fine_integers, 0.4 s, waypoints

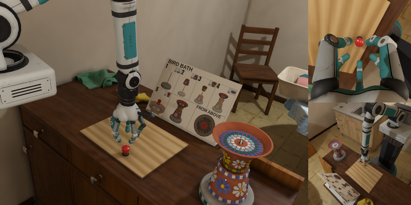R 453 -48 908, -1 0 -100, -89 46 0, 62, tips 0 -42 147, 36 -12 146, 22 30 146, -22 30 146, -35 -11 146. Base. Camera -113 -769 1591, 61 62 -50, 74 -66 8
45267,-4849,90804,16354,-26740,3,6204,0,-4239,14654,3589,-1185,14604,2196,3023,14602,-2202,3012,14611,-3501,-1137,14602,0,0,0

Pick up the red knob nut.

45231,-4804,89908,16373,-26776,46,6431,0,-4044,14654,3790,-1252,14634,2342,3274,14680,-2356,3274,14690,-3847,-1210,14679,-9,-4,-1
